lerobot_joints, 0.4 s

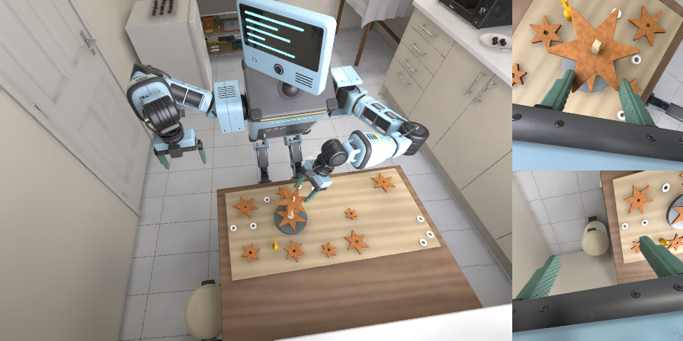R joints 28 126 27 101 131 -102 25, 392 -407 1152, 0 0 -100, 0 100 0, 110. L joints 124 29 -82 115 -92 69 16, 458 -14 950, 15 -47 -87, -95 -31 0, 63. Torso joints 342. Base. Camera 899 -219 1769, -57 4 -82, 14 99 -5
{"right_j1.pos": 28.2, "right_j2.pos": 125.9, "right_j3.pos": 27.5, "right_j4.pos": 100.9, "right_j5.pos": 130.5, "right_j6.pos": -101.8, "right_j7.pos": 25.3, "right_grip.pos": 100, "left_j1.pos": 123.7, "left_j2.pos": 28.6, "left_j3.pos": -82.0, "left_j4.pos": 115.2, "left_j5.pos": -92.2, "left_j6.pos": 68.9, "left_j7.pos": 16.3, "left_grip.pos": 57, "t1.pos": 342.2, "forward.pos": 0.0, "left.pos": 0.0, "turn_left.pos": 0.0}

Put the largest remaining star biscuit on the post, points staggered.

{"right_j1.pos": 28.3, "right_j2.pos": 126.1, "right_j3.pos": 27.6, "right_j4.pos": 100.7, "right_j5.pos": 130.6, "right_j6.pos": -102.0, "right_j7.pos": 25.3, "right_grip.pos": 100, "left_j1.pos": 118.3, "left_j2.pos": 29.4, "left_j3.pos": -88.1, "left_j4.pos": 116.6, "left_j5.pos": -100.7, "left_j6.pos": 63.0, "left_j7.pos": 17.2, "left_grip.pos": 50, "t1.pos": 340.4, "forward.pos": 0.0, "left.pos": 0.0, "turn_left.pos": 0.0}
